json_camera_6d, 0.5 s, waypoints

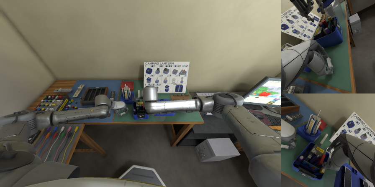R 26 67 704, 0 69 72, -7 -72 69, 29, tips 13 19 134, 17 82 135, 6 47 80, -11 43 71. L -146 162 770, -1 68 73, -86 37 -35, 22, tips 14 -24 134, 17 -76 135, 7 -48 67, -11 -47 60. Base. Head 8 46. Camera 684, 0 -69 -72
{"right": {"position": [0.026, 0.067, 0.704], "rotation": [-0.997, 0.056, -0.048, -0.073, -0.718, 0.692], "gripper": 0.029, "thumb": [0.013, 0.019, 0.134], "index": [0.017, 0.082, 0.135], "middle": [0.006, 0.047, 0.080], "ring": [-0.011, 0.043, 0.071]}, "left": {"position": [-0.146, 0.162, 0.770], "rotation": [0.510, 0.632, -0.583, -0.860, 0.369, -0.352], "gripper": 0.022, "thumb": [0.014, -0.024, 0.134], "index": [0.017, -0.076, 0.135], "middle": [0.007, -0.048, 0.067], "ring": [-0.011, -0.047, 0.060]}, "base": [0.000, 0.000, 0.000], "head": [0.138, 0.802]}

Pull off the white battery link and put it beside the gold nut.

{"right": {"position": [0.026, 0.067, 0.705], "rotation": [-0.997, 0.056, -0.048, -0.073, -0.718, 0.692], "gripper": 0.028, "thumb": [0.013, 0.020, 0.134], "index": [0.016, 0.081, 0.135], "middle": [0.006, 0.047, 0.080], "ring": [-0.011, 0.043, 0.071]}, "left": {"position": [-0.146, 0.163, 0.770], "rotation": [0.509, 0.632, -0.584, -0.861, 0.366, -0.354], "gripper": 0.025, "thumb": [0.014, -0.021, 0.134], "index": [0.016, -0.078, 0.135], "middle": [0.007, -0.048, 0.068], "ring": [-0.011, -0.046, 0.061]}, "base": [0.000, 0.000, 0.000], "head": [0.138, 0.802]}
